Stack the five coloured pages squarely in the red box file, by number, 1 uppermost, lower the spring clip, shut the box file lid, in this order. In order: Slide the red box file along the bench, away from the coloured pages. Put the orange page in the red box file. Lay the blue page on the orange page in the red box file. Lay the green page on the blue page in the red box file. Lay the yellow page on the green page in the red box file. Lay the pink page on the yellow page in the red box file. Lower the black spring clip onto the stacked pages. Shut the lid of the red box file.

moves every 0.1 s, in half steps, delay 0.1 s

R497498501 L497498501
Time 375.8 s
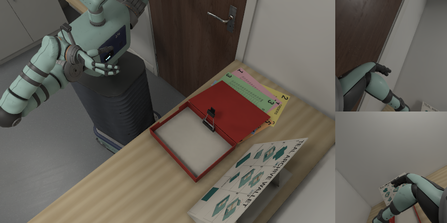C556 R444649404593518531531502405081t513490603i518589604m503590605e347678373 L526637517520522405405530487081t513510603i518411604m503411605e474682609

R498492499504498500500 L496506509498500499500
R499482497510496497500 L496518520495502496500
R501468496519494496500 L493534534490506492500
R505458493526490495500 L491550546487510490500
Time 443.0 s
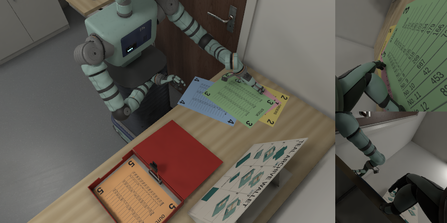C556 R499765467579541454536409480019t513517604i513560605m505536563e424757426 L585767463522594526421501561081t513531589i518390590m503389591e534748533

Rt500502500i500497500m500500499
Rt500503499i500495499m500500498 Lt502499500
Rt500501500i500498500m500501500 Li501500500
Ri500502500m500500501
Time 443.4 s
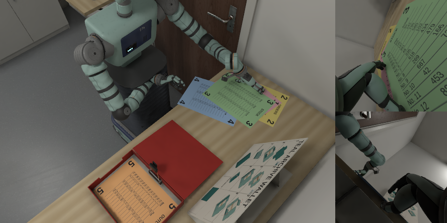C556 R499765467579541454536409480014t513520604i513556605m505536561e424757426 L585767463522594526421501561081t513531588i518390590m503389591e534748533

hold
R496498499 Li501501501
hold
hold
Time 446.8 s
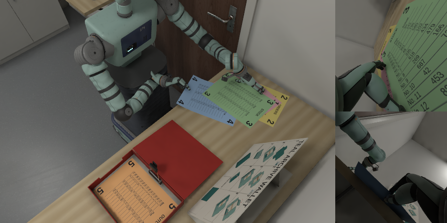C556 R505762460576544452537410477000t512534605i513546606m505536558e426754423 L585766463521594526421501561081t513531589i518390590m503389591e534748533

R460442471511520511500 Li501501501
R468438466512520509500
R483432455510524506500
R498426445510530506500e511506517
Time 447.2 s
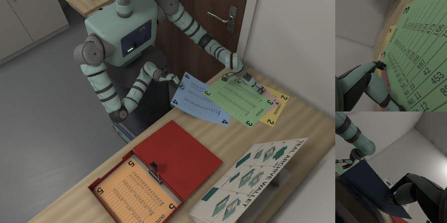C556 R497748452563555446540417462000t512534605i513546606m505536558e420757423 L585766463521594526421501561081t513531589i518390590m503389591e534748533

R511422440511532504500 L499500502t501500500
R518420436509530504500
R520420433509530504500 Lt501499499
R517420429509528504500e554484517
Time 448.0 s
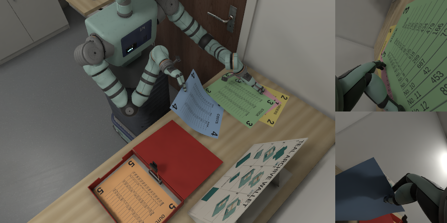C556 R501716422538571441532430436000t512534605i513546606m505536558e436750426 L585767463522594526421502561081t513531588i518390590m503389591e534748533

R496422421512478509500 Lt501500501
R494424421512480509500
R497428419512480509500e517446446 Lt501500501
R500430418512480509500e511438438
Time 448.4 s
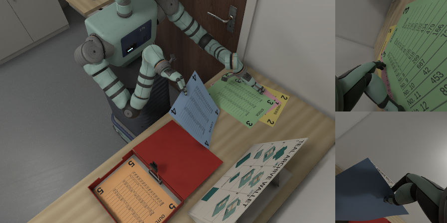C556 R501702407540578453545438436000t512534605i513546606m505536558e440744420 L585767463522594526421502561081t513531589i518390590m503389591e534748533

R504434413510484508500e509436443
R507440410508492507500e503436448
R511446410504502506500e496436449
R516452410500510506500e491436451 Li501501501
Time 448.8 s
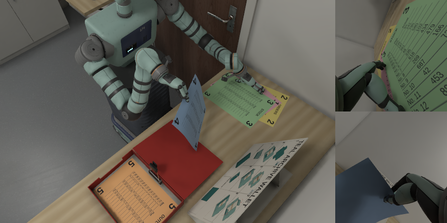C556 R502687385539585465557448436000t512534605i513546606m505536558e443726406 L585766463522594526421501561081t513531589i517390590m503389591e534748533

R517460406497512507500e488438454
R516466403498514506500e484440457
R504474401498514506500
R490478399498514506500
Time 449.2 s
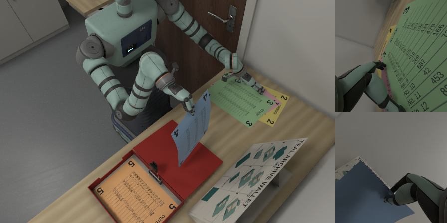C556 R506679364530587462554451432000t512534605i513546606m505536558e440713397 L585767463522594526421501561081t513531589i518390590m503389591e534748533

R474482402498512506500
R460488405499508508500
R450494408499506508500
R442496413500504506500
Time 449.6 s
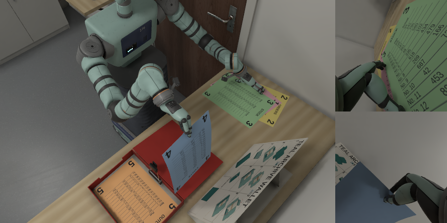C556 R499676343523589460552455428000t512534605i513546606m505536558e433705391 L585766463522594526421501561081t513531589i518390590m503389591e534748533

R436498417500504506500
R432500420500504506500
R431500424500504506500
R430500426500504506500
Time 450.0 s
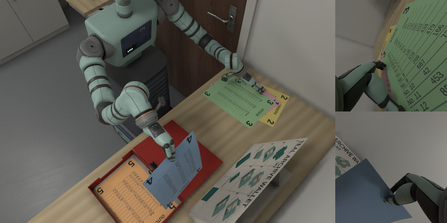C556 R485676324517590460553458426000t512534605i513546606m505536558e424701386 L585766463522594526421501561081t513531589i518390590m503389591e534748533

R433500429500504506500
R437500435498504506500 Lt502500500
R452498451499502504500
R469498469 Li501502500
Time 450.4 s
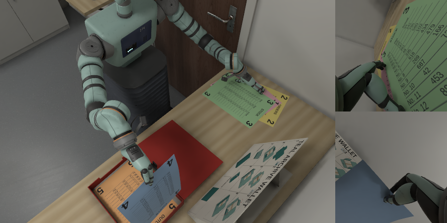C556 R472677309513591460553460425000t512534605i513546606m505536558e419696384 L585766463522594526421501561081t513531589i518390590m503389591e534748533

R484496485499502502500
hold
Li501501501
hold
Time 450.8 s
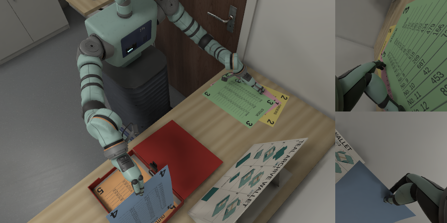C556 R468677305511591460553460425000t512534605i513546606m505536558e417694384 L585767463522594526421501561081t513531589i518390589m503389591e534748533

hold
hold
R500498506
R502496507
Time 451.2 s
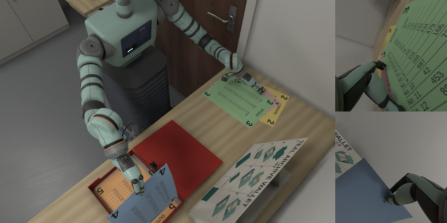C556 R468677305511591460553460425000t512534605i513546606m505536558e417694384 L585767463522594526421501561081t513531589i518390589m503389591e534748533

Li501500501
hold
hold
hold
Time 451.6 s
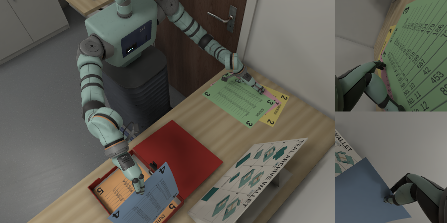C556 R468677305511591460553460425000t512534605i513546606m505536558e417694384 L585766463522594526421501561081t513531589i518390590m503389591e534748533

hold
hold
hold
hold
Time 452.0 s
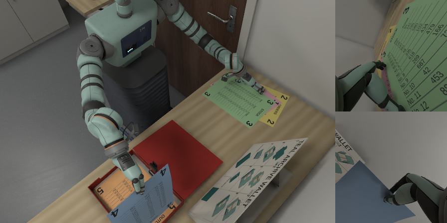C556 R468677305511591460553460425000t512534605i513546606m505536558e417694384 L585766463522594526421501561081t513531589i518390590m503389591e534748533

Lt501501500
hold
hold
Lt501500500
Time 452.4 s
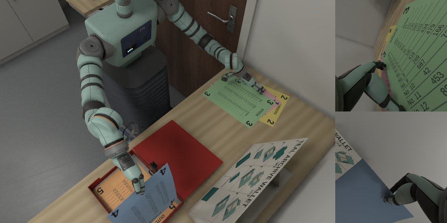C556 R468677305511591460553460425000t512534605i513546606m505536558e417694384 L585766463522594526421501561081t513532589i518390590m503389591e534748533

hold
hold
hold
hold
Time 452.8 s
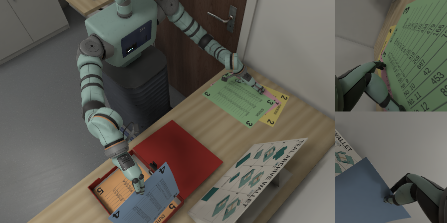C556 R468677305511591460553460425000t512534605i513546606m505536558e417694384 L585766463522594526421501561081t513532589i518390590m503389591e534748533

Li501500500
hold
hold
hold
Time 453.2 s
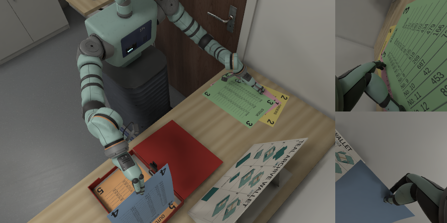C556 R468677305511591460553460425000t512534605i513546606m505536558e417694384 L585766463522594526421501561081t513532589i518390590m503389591e534748533

hold
hold
Lt501499500
hold
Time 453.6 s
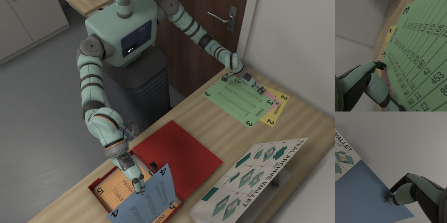C556 R468677305511591460553460425000t512534605i513546606m505536558e417694384 L585766463522594526421501561081t513532589i518390590m503389591e534748533

hold
R499504502503496497500
R498514499505490493500
R498530499505488493500
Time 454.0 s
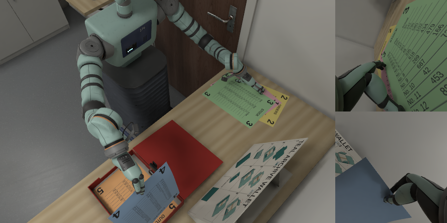C556 R468678305514591462554461425000t512534605i513546606m505536558e416695384 L585767463522594526421502561081t513531588i518390590m503389591e534748533

R497548501504490495500
R492562510501494496500 Lt502500501
R481568522499498497500
R463566539497500497500e439584513
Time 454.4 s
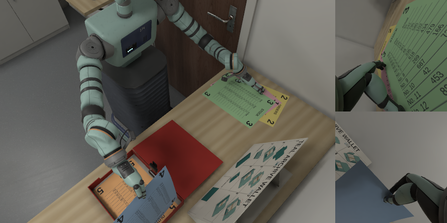C556 R467690306519591464557460428000t512534605i513546606m505536558e410708384 L585767463522594526421501561081t513531589i518390590m503389591e534748533

R445558558494500493500
R435550569493500491500
R429546571492500493500
R432550570494498493500 Li500501500
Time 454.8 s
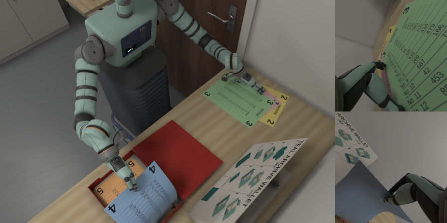C556 R455703318524588459554453430000t512534605i513546606m505536558e391727391 L585766463522594526421501561081t513531589i518390590m503389591e534748533

R435556569496498494500e431576561
R439564564496500494500
R444570560494500493500
R449578553494500493500
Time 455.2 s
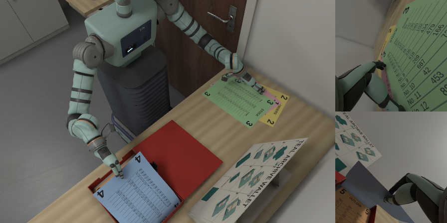C556 R441717332529585455552447433000t512534605i513546606m505536558e376744407 L585767463521594526421501561081t513531589i518390589m503389591e534748533

R453582548493500495500
R462586543493500495500
R469586535494500493500e485552595
R475578527494500493500 Li501500501
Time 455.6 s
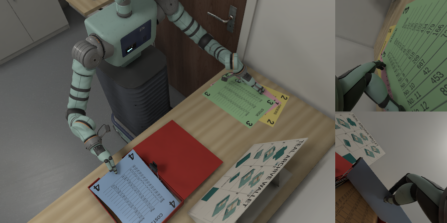C556 R431735342533581451549441436000t512534605i513546606m505536558e369757429 L585766463521594526421501561081t513531589i518390589m503389591e534748533

R483570517495500496500
R491558512497500497500 Lt501500500
R495546509497500497500
R498528506 Li500501501
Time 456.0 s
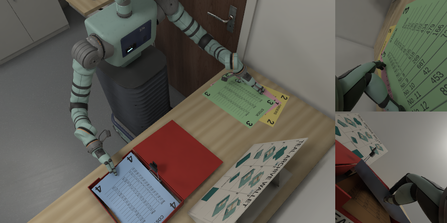C556 R428750345536577448547437438000t512534605i513546606m505536558e367761440 L585766463522594526421501561081t513531589i518390590m503389591e534748533

hold
R499498502
hold
hold
hold
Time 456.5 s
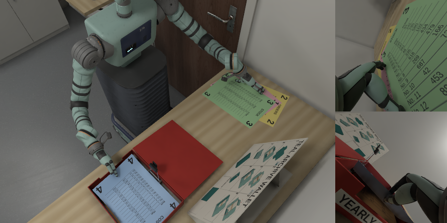C556 R428753346536577447547436439000t512534605i513546606m505536558e367761441 L585766463522594526421501561081t513531589i518390590m503389591e534748533

Li501501500
R500496500
Lt502500499
R500496500
hold
Lt501500500
hold
Rt501508498i501492498 Lt501500501
Rt501503499i501496499m500500501
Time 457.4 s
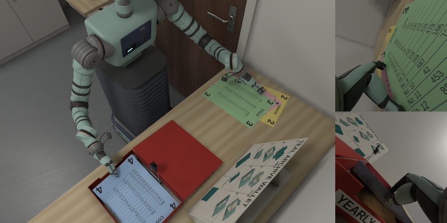C556 R428753345536577447547436439000t512534605i513546606m505536558e367761441 L585767463522594526421501561081t513531588i518390589m503389591e534748533

Rt501496499i500503499m500500503 Lt501500501
Rt501493499i499508500m500500504
Rt500493499i498511500
Ri499506500
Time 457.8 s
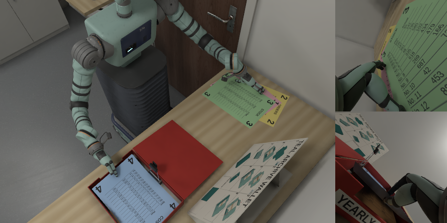C556 R428753345536577447547436439000t513530605i514547606m505536561e367761441 L585766463522594526421501561081t513532589i518390589m503389591e534748533

Rt500498500m500500501 Lt500499500i500500501
hold
R498496506t500499500
R489490513 Li501501501
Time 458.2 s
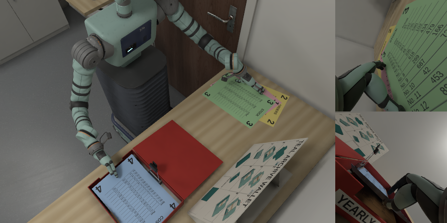C556 R428753346536577447547436439007t513525605i513553606m505536562e367761441 L585767463522594526421501561081t513531588i517390590m503389591e534748533

R482482519t500498500i500502500 Lt500500501
R481474522
R481466522t500497500i500503500
R481456521t500497500i500503500
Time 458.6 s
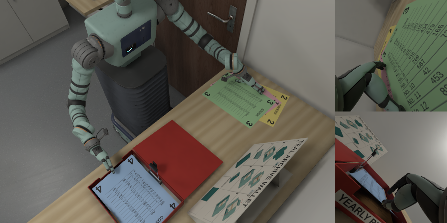C556 R423748350536577447547436439010t512523605i513555606m505536563e362759443 L585766463522594526421501561081t513531589i518390590m503389591e534748533

R487452516i500503500e490492494
R489458513t500498500i500503500
R492470510
R496484505 Li501501500
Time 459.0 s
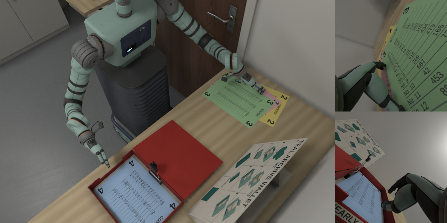C556 R421740352536577447547436439014t512521605i513558606m505536563e360758442 L585766463522594526421501561081t513531589i518390590m503389591e534748533

hold
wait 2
Rt500499500i500501500
Rt500491501i500511500m499501505 Lt501500500
Rt499473499i500528496m498514523
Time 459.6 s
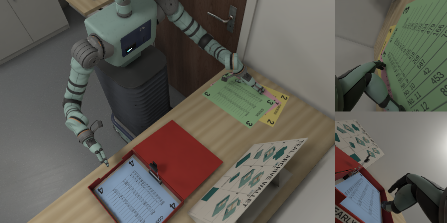C556 R421739352536577447547436439016t512520605i513560606m505536563e359757442 L585766463521594526421501561081t513531589i518390589m503389591e534748533

Rt499460492i501541489m497546534
Rt500462487i503535487m498565523
Rt500474485i505522489m500560503
Rt501486489i504512492
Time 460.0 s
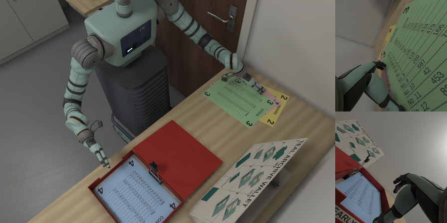C556 R421739352536577447547436439081t512478597i515602595m502588599e359757442 L585766463521594526421501561081t513531589i518390589m503389591e534748533

Ri502506496 Li500501501
hold
R505496504 L499496502
R522496511503496503500 L499486502
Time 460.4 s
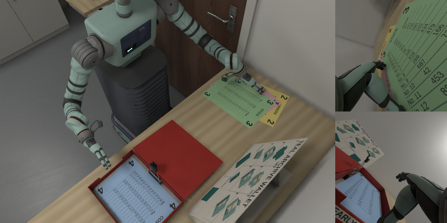C556 R421739352536577447547436439081t512469589i518610590m503610591e359757442 L585766463522594526421501561081t513531589i518390589m503389591e534748533

R541496520508490507500 L504476500t500499500
R564498529515484512500 L512470496497496501500t499500500
R582498538518480515500 L521470495495492502500i500499500
R588498543519478518500e531486432 L533470493493490502500
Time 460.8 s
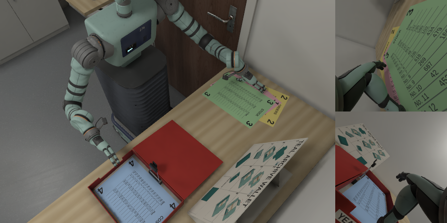C556 R432740358535583457557445439081t513469589i518610590m503611591e362755433 L587762462520595525420501560081t513531589i518391590m503389591e536746530

R591500546519476518500 L542474491493492502500
R590500550519476518500 L549484495497500501500
R589500554519476518500 L549490500502506501500
R587502557521476519500e557476432 L544494502503506499500
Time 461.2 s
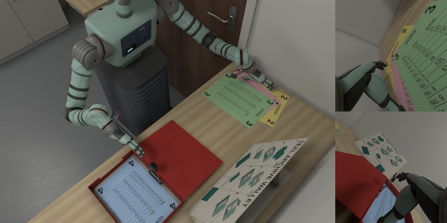C556 R452741368528593475573463443081t513469589i518610590m503611591e371751417 L597758460518596523418502557081t512531589i518390590m503389591e540740527

R584504560521474517500e565476437 L535496503501506498500
R581504562519474516500e569476445 L529496503501506498500
R580506565518474515500e573480455 L520496504503506499500
R578506569513474511500e573488473 L509496504
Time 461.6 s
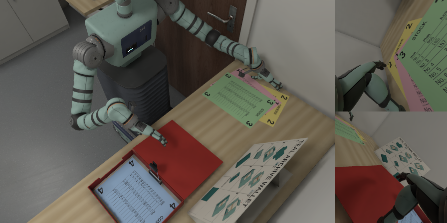C556 R470743382517598492587481454081t513469589i518610590m503611591e385746405 L605758461520595524421501561081t512531589i518390590m503389591e543736527

R575508572510474508500e572496487
R572510575509472505500e572502496 L497496501
R568510578509472505500e571504500
R566512579509472505500e571502506
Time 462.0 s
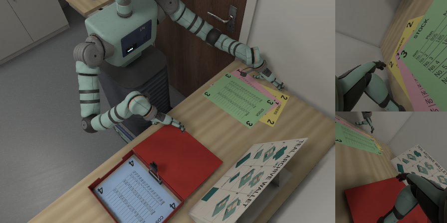C556 R486746398510599502595491472081t513469589i518610590m503611591e401745403 L606758461520595524421501562081t512531589i518390590m503389591e544736527

R564512583507472505500e570502512
R560512583507474505500e569504516
R557514585507474505500e569504521
R557514586506474507500e568502524
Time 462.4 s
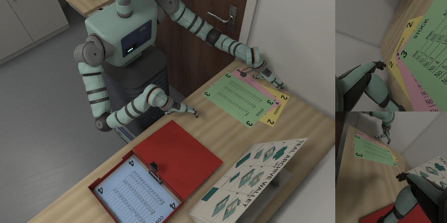C556 R500749416504600508600497492081t513469589i518610590m503611591e416746406 L606758461520595524421501562081t512531589i518390590m503389591e544736527

R554514588506474507500e566500528
R552516587509474505500e565500532
R551514584509476505500e563498535
R548512581507476505500e561494537
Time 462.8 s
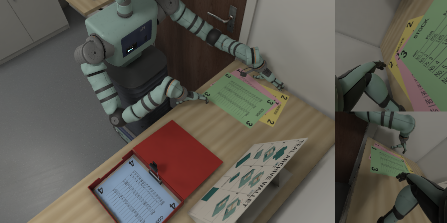C556 R511753433497599512600502509081t513469589i518610590m503611591e427745411 L606758461520595524421501562081t512531589i518390590m503389591e544736527

R545512573505478504500e554490532
R532508555504484501500e539484515
R519504535504492501500e524482499
R507500516502496501500e510488495
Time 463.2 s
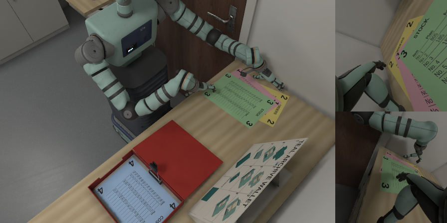C556 R521756450490598515596506526081t513469589i518610590m503611591e440742417 L606758461520595524421501562081t512531589i518390590m503389591e544736527

hold
hold
hold
hold
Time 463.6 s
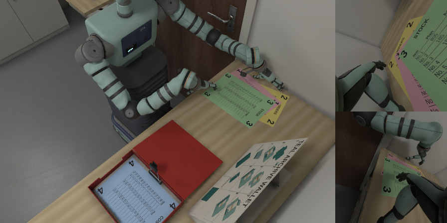C556 R522756451490598515596506527081t513469589i518610590m503611591e440741417 L606758461520595524421501562081t512531589i518390590m503389591e544736527

hold
R496498499
R494498498
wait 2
R497508501 L497512501
